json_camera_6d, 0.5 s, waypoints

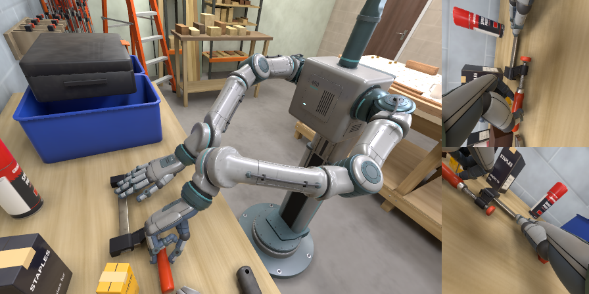R -185 140 597, -30 81 51, -86 0 -51, 27, tips 55 104 75, 27 141 91, 4 150 97, -18 142 92, -39 120 81. L -114 228 428, -3 100 6, 100 2 6, 2, tips 16 -35 120, 15 -72 123, 7 -32 71, -8 -28 66, -17 -31 57. Camera 470, 9 -78 -61
{"right": {"position": [-0.185, 0.140, 0.597], "rotation": [0.409, 0.589, -0.697, -0.862, -0.001, -0.506], "gripper": 0.027, "thumb": [0.055, 0.104, 0.075], "index": [0.027, 0.141, 0.091], "middle": [0.004, 0.150, 0.097], "ring": [-0.018, 0.142, 0.092], "little": [-0.039, 0.120, 0.081]}, "left": {"position": [-0.114, 0.228, 0.428], "rotation": [-0.057, -0.059, 0.997, 0.998, 0.025, 0.058], "gripper": 0.002, "thumb": [0.016, -0.035, 0.120], "index": [0.015, -0.072, 0.123], "middle": [0.007, -0.032, 0.071], "ring": [-0.008, -0.028, 0.066], "little": [-0.017, -0.031, 0.057]}}

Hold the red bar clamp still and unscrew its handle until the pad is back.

{"right": {"position": [-0.184, 0.143, 0.601], "rotation": [0.408, 0.587, -0.699, -0.869, 0.017, -0.494], "gripper": 0.023, "thumb": [0.055, 0.104, 0.074], "index": [0.027, 0.141, 0.091], "middle": [0.004, 0.142, 0.105], "ring": [-0.018, 0.143, 0.092], "little": [-0.040, 0.119, 0.081]}, "left": {"position": [-0.113, 0.227, 0.432], "rotation": [-0.267, 0.046, 0.963, 0.920, 0.310, 0.240], "gripper": 0.000, "thumb": [0.019, -0.061, 0.108], "index": [0.020, -0.040, 0.113], "middle": [0.007, -0.034, 0.081], "ring": [-0.009, -0.030, 0.072], "little": [-0.017, -0.031, 0.066]}}
